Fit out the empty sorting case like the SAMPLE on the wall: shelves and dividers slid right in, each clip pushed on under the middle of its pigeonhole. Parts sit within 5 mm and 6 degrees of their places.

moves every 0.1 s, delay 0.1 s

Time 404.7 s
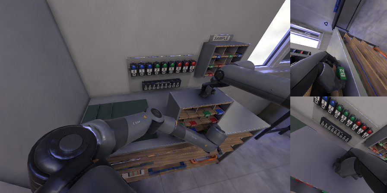C538 R590591363498599484494516598000t537565599i525545563m506540565r487537559e599534258 L610653347489585551407509465018t517478623i525432625m506455565r487458558e508584319 E537538

L501503511
L501503512t501493499i500507499
L500503511t501491499i499508498
R503526498 Lt501489498i499509498m500500499r500499499
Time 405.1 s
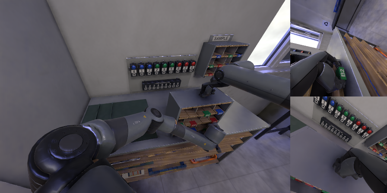C538 R589591363498599484494516598000t537565599i525545563m506540565r487537559e598534259 L610653349489585552406509466017t517478623i525433625m506455565r487458557e508584319 E537538

Lt501488498i499510498
R503526498i500500501 L499503511499498500500t501487497i499512497
Ri500500501 Lt501485497i499513496
Ri500500501
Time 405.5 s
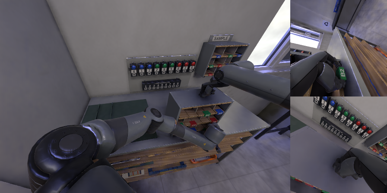C538 R589591363498599484494516598000t537565599i525545563m506540565r487537559e598534259 L610653349489585552406509466016t517477623i525433625m506455564r486457556e508584319 E537538

Ri500500499 Lt501490498i499510497
Ri500500499 Lt501497500i500503500
Ri500499500 Lt500501500i500499500
Ri500499500 Lt500502500i500499500
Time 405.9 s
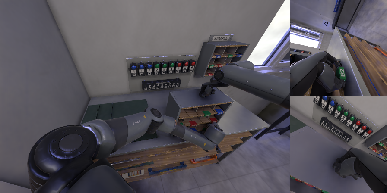C538 R589591363498599484494516598000t537565599i525546563m506540565r487537559e598534259 L610653349489584553406509466017t517477623i525433625m506455564r486457556e507584319 E537538

Lt500502500i500498500
Lt500502500i500498500
Rt499483516 L500503510t500505500i501492500m500500502r500501502
Lt500508500i501488500m500501506r500503504
Lt500506500m500500506r500501507
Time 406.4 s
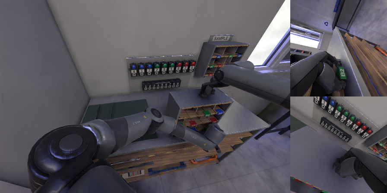C538 R589591363498599484494516598000t537565599i525545563m506540565r487537559e598534259 L610653349489584553406509466024t516482623i526427625m506455565r487458557e508584319 E537538

Li500495500m500500506r500501507
L500503510m500500505r500500511
Rt500483516 Li500501500m500500504
Lm500500503r500499507
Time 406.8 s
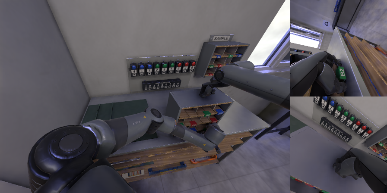C538 R590591363498599484494516599000t536565599i525545563m506540565r487537559e599534259 L610653349489584553407510466032t516487623i527420625m506456573r487461568e508585319 E537538

L501502507r500498505
Rt500482516 L502502503
L504502495r500498502
L506502488499499501500r500498501
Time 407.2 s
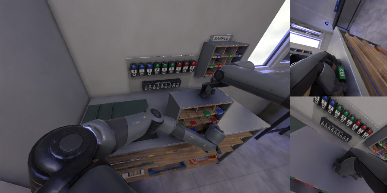C538 R590591363498599484494516599000t537565600i525545563m506540565r487537559e599534258 L610653348489584553407510465032t516487623i527420625m506456575r487460572e508585319 E537538

Rt500483515 L506504488505498500500r500500497
L506504493513497499500r500501495
L506505497517496499500
L506504498517495499500
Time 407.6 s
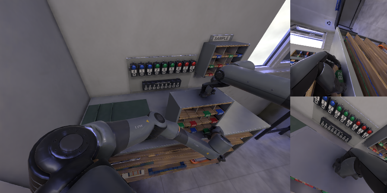C538 R590591363498599484494516599000t537565600i525545563m506540565r487537559e599534258 L612652343488577563408515463032t516487623i527420625m506456575r487459569e511586314 E537538

L505504499513496499500
L504504500509498499500
hold
Rt500484515 L502503503501500500500
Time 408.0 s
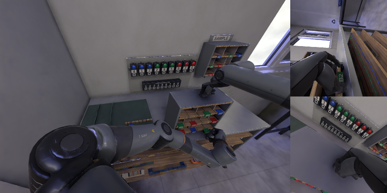C538 R590591363498599484494516599000t537565600i525545563m506540565r487537559e599534258 L613652342486564575410524462032t516487623i527420625m506456575r487460567e516590305 E537538

hold
Lt501495500i500505500
hold
Rt499484515
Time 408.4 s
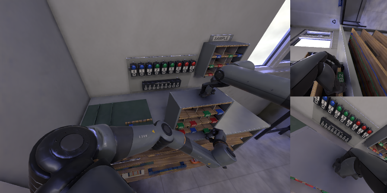C538 R590591363498599484494516599000t537565600i525545563m506540565r487537559e599534258 L613652342486564576411524463029t517485623i526423625m506456575r487460567e516590304 E537538

Lt500496500i500504500
Li500504500
Lt500497500i500504500
Lt500497500i500504500
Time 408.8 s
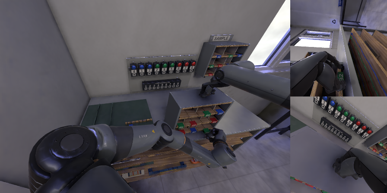C538 R590591363498599484494516599000t537565600i525545563m506540565r487537559e599534258 L613652342486564575411524463022t517480623i526428625m506456575r487460567e516590305 E537538

Lt500497500i500504500
Lt500497500i500504500
Lt500497500i500504500
Rt500485515 Lt500497500i500504500
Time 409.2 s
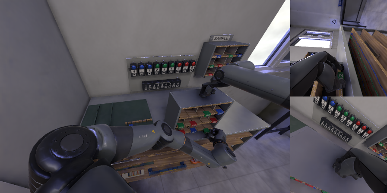C538 R590591363498599484494516599000t537565600i525545563m506540565r487537559e599534258 L613652342486564575411524463016t517477623i525433625m506456575r487460567e516590305 E537538

Lt500497500i500504500
Ri500499500 Lt500496500i500504500
Li500504500
Lt500496500i500504500
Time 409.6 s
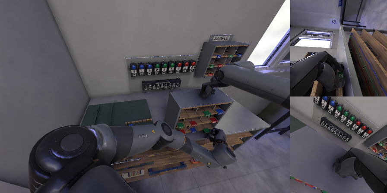C538 R590591363498599484494516599000t537565599i525545563m506540565r487537559e599534258 L613652342486564575411524462010t517473623i525438625m506456575r487460567e516590305 E537538

Lt500496500i500504500
Li500505500
Lt500496500
Lt500496500
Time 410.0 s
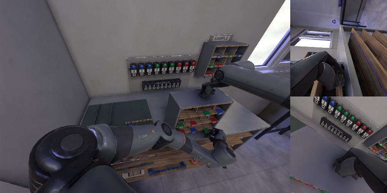C538 R590591363498599484494516599000t537565599i525545563m506540565r487537559e599534258 L613652342486564575411524462004t517469623i524442625m506456575r487460567e516590305 E537538

Lt500496500
Lt500496500
Lt500498499i500504499r500500499
Lt500499500i500499500
